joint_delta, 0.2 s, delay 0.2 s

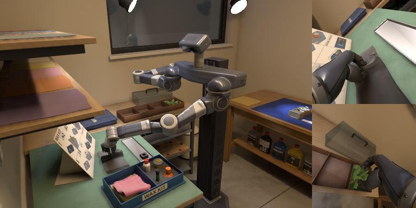R joints 72 93 82 110 -60 -87 -75, -121 -571 1004, 0 0 -100, -28 -96 0, 36, tips 15 21 124, 24 72 125, 6 72 125, -10 40 66, -21 39 59. L joints -16 73 -56 12 92 -68 -79, 596 -120 824, 0 -3 -100, 7 100 -3, 3, tips 16 -38 123, 23 -55 125, 6 -55 124, -11 -43 56, -22 -42 51. Torso joints 546. Base. Camera 955 988 1576, -49 -80 -35, -85 53 -3

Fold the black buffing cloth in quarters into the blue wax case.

R500500500499500500500499t500500500i500500500m500500500r500500500l500500500 L532512496573482474559497t502479491i498512495m500510495r500500500l500500500 B500500500
